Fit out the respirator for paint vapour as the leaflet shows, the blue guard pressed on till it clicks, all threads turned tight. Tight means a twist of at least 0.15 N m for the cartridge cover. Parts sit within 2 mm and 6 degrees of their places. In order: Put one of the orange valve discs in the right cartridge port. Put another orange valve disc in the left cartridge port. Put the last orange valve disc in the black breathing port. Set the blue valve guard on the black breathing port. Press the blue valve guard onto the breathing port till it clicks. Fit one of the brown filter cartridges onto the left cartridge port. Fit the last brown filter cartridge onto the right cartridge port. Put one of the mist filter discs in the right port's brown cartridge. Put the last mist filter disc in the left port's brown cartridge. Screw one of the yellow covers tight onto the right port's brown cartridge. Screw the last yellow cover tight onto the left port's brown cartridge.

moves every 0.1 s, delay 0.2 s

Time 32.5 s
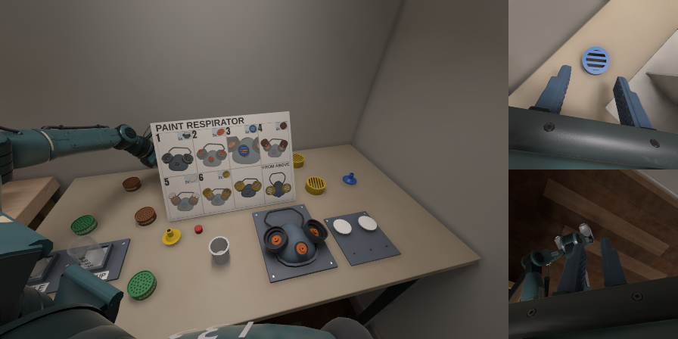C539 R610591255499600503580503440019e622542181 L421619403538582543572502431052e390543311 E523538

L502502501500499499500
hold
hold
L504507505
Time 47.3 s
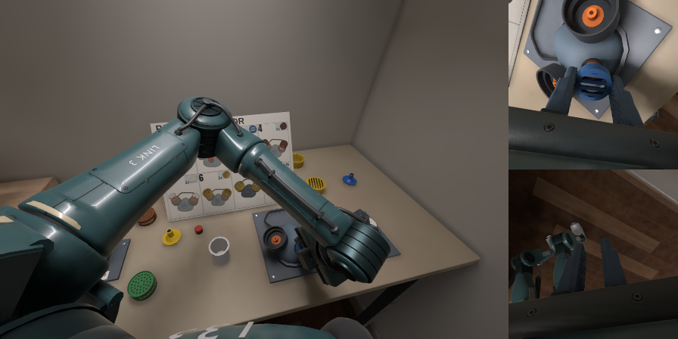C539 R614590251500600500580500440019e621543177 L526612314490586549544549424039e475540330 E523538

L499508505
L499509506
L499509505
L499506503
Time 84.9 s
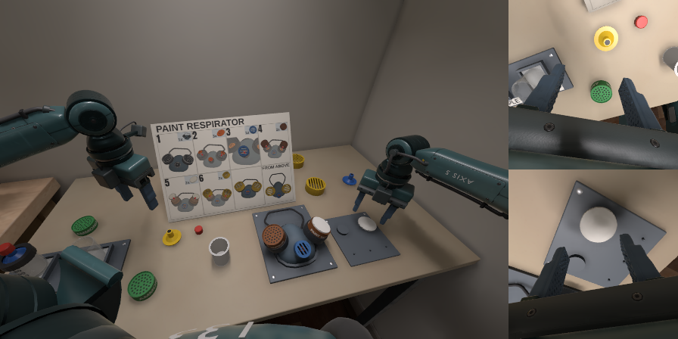C539 R581616343498600499579501439062e601551272 L430589330500600500594500465066e373545283 E523538

hold
hold
hold
R500508498
R500515497500500500497
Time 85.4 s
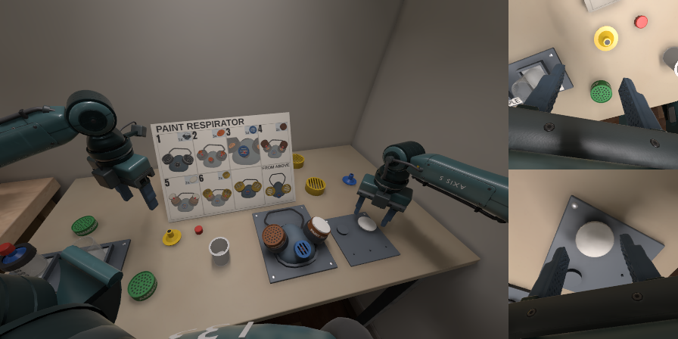C539 R582618343500600500579500439062e601551272 L430589330500600500594500465066e373545283 E523538

R500515498
R500509500500500500497
R500505500
R500503500
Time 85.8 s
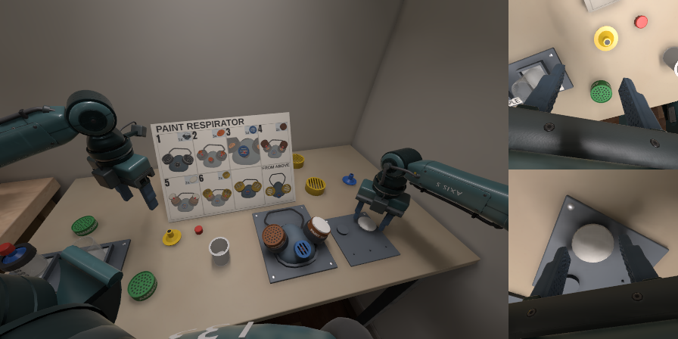C539 R582623342500600500579500439059e601553272 L430589330500600500594500465066e373545283 E523538

R500502500
hold
R500500500500500500497
R500500500500500500496
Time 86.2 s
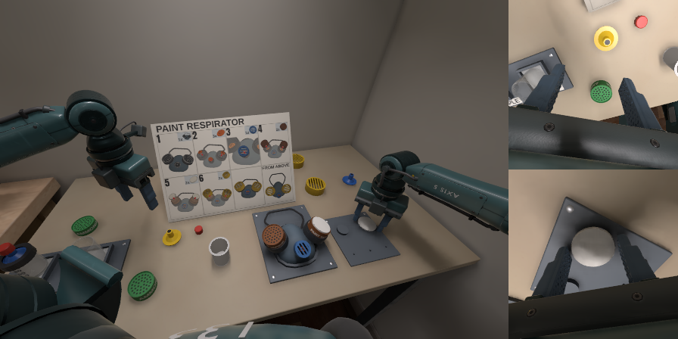C539 R583624343500600500579500439056e600554272 L430589330500600500594500465066e373545283 E523538

R500500500500500500497
hold
R500500500500500500497
hold
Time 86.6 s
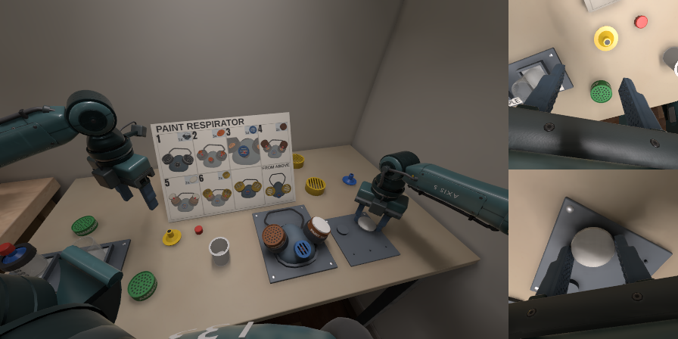C539 R583624343500600500579500439050e600554272 L430589330500600500594500465066e373545283 E523538

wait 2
R500492500
R500484500
R499475495
R499471489e514481489
R498468478
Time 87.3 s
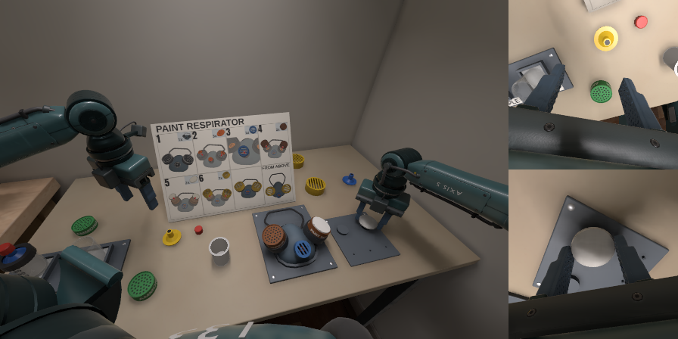C539 R582621342500600500579500439050e601553272 L430589330500600500594500465066e373545283 E523538

R497469467500500500500
R495475459
R495482455
R494488452
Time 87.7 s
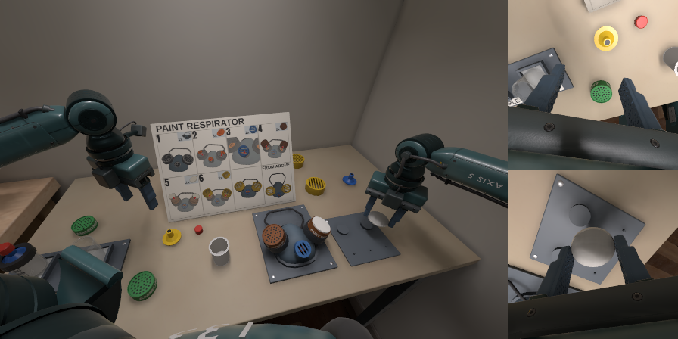C539 R581608333500600500580500439050e609545265 L430589330500600500594500465066e373545283 E523538

R494491451
R494492451500500500500
R495491453
R496491461
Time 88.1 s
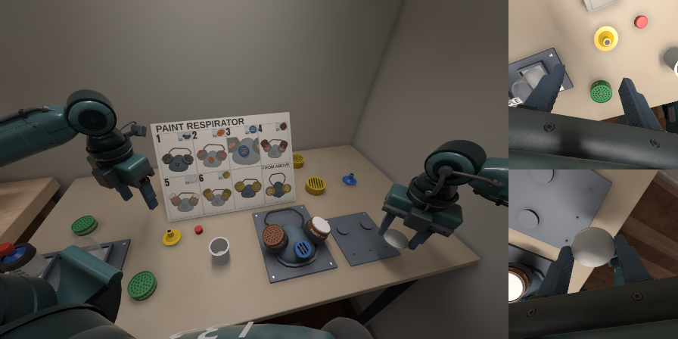C539 R579602313500600500580500439050e619541251 L430589330500600500594500465066e373545283 E523538

R497492473
R498496487
hold
hold
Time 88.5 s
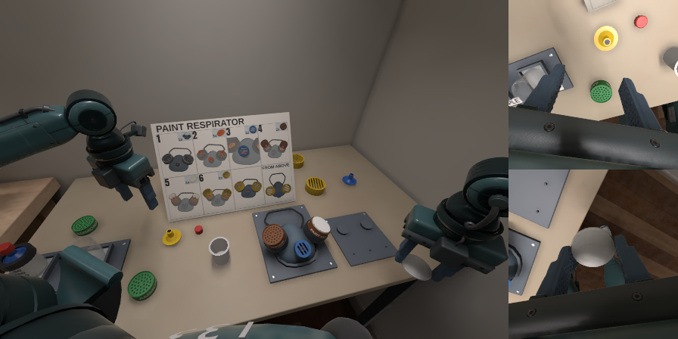C539 R577598297500600501580500439050e624540240 L430588330500600500594500465066e373545283 E523538

R500500500
hold
B500499505
B501499513
B501499523
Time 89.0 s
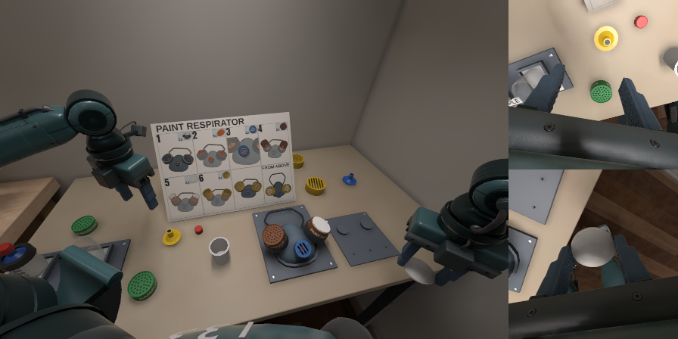C539 R577598295500600500580500439050e625540239 L430589330500600500594500465066e373545283 E523538

B502499532
B503498540
B503497548
B503496556
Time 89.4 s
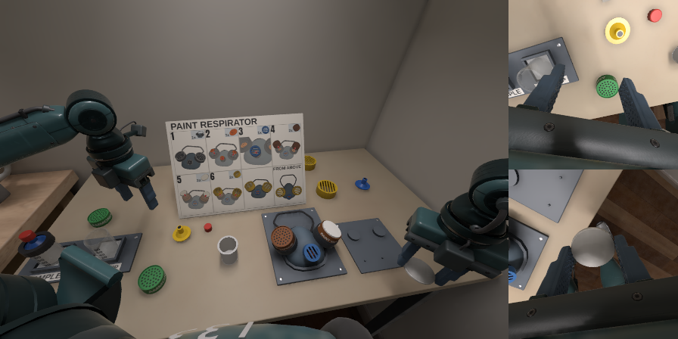C539 R577598296500600500580500440050e625540237 L430589330500600500594500465066e374545284 E523538

B504496563
B505496569
B505496574
B505496577
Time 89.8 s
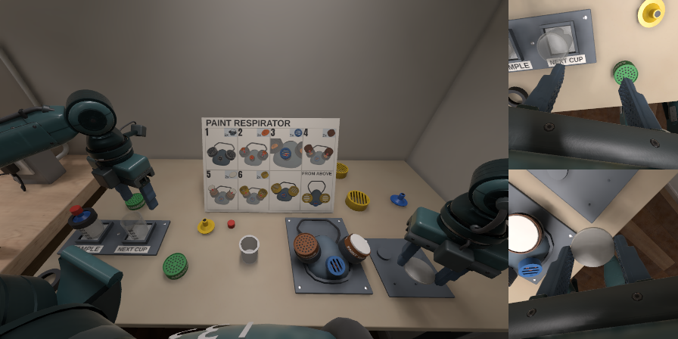C539 R577598296500600500580500439050e625540235 L430588330500600501594500465066e374545286 E523538

B505496579
B505496581
B505496582
B506496582
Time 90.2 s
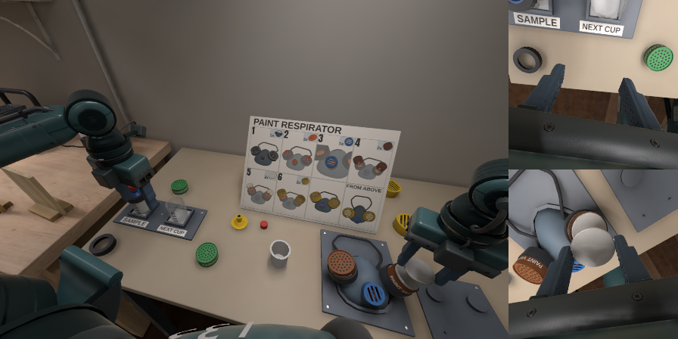C539 R577598296500600500580500439050e625540235 L430589330500600501594500465066e374545286 E523538

B506496580
B505496577
B504496573
B504496568
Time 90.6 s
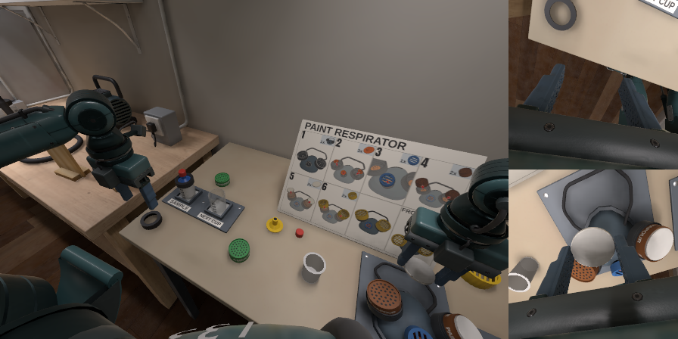C539 R577598295500600500580500439050e625540235 L430589330500600501594500465066e374545286 E523538

B504496563
B504497556
B503498549
B503498541
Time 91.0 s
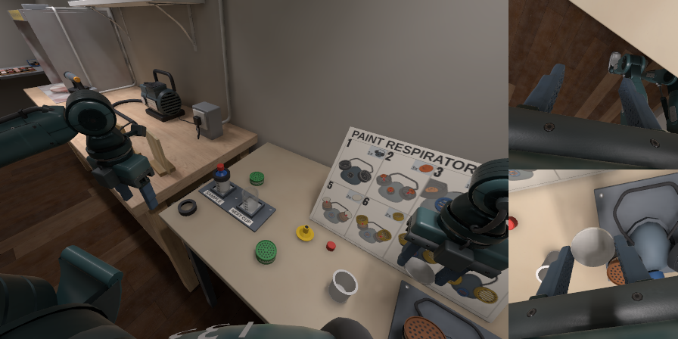C539 R577598296500600500580500439050e625540236 L430589330500600501594500465066e374545285 E523538

B502498531
B501499523
B501499514
hold
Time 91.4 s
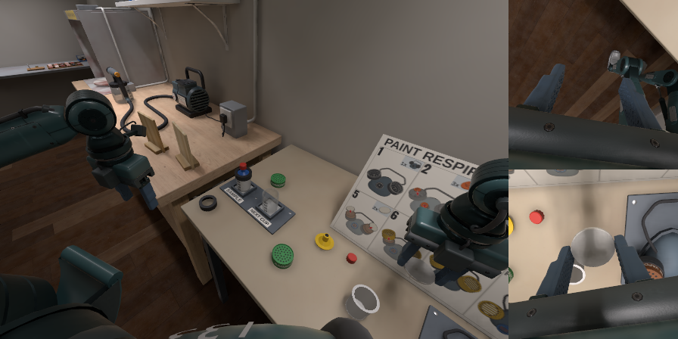C539 R577598295500600500580500439050e625540238 L430589330500600501594500465066e373545284 E523538

hold
hold
hold
hold
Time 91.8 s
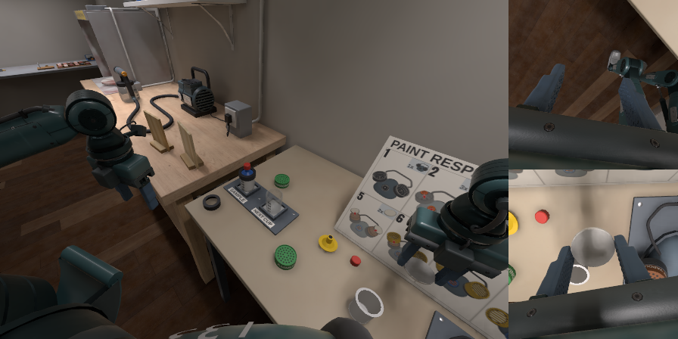C539 R577598296500600500580500439050e625540239 L430588330500600500594500465066e373545283 E523538

hold
R499501486497500497500
R498502470493500494500
R496501458490500491500
R495501452489500490500
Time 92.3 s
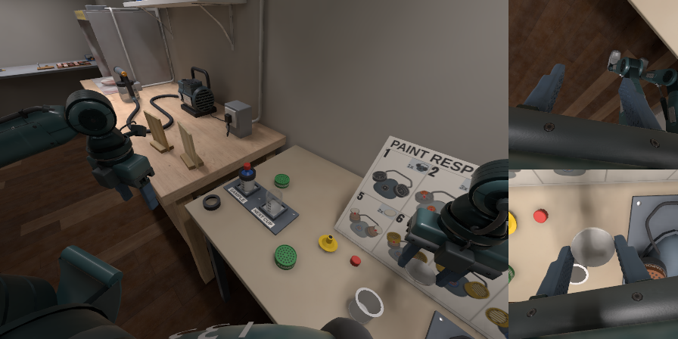C539 R576598291503600497580496440050e625540238 L430589330500600500594500465066e373545283 E523538

R496503450488500489500
R498506452488500490500
R499511462490500492500e499502504
R501512476493500494500
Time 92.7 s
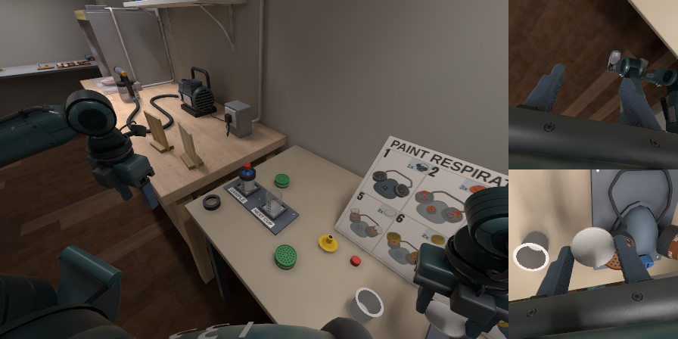C539 R575599274516597483578477441050e625539238 L430589330500600500594500465066e373545283 E523538

R501508489496500497500
hold
hold
hold
